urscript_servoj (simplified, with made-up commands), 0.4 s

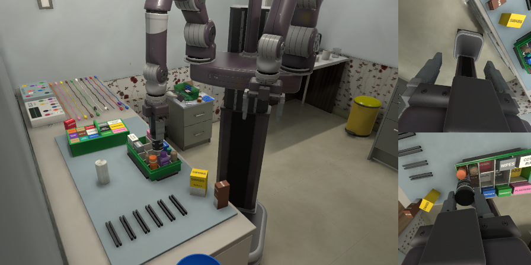R joints 12 31 29 114 5 3 23, 375 -253 191, 7 -1 -100, -64 -77 -4, 40. L joints -18 6 32 117 0 25 18, 336 100 299, 0 0 -100, 0 -100 0, 94. Torso joints 867. Base. Camera 1185 134 718, -83 -24 -50, -28 96 2
right: servoj([0.2030, 0.5327, 0.4998, 1.9839, 0.0838, 0.0493, 0.4086])
right: rq_move(145)
left: servoj([-0.3101, 0.1077, 0.5501, 2.0435, 0.0010, 0.4416, 0.3091])
left: rq_move(0)
set_torso([0.867])
set_base([0.000, 0.000, 0.0000])

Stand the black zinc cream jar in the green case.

right: servoj([0.5324, 0.5233, 0.5153, 2.1577, 0.0158, -0.1235, 0.1435])
right: rq_move(150)
left: servoj([-0.3104, 0.0767, 0.6188, 2.0004, -0.0014, 0.4466, 0.3115])
set_torso([0.871])
